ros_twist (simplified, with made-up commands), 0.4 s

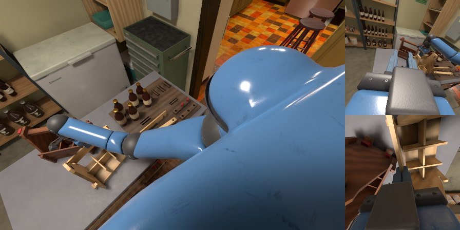R 586 63 165, 0 0 -100, -99 -16 0, 7. L 270 403 445, 96 -24 -13, -24 -97 5, 26. Base. Camera 79 -50 878, 37 -39 -84, -72 -69 0

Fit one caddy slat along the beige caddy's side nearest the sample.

right_twist: {linear: {x: -0.001, y: -0.001, z: -0.056}, angular: {x: 0.00, y: 0.00, z: 0.00}}
right_gripper: {position: 0.000}
left_twist: {linear: {x: 0.000, y: 0.000, z: 0.000}, angular: {x: 0.00, y: 0.00, z: 0.00}}
left_gripper: {position: 0.026}
cmd_vel: {linear: {x: 0.000, y: 0.000}, angular: {z: 0.000}}
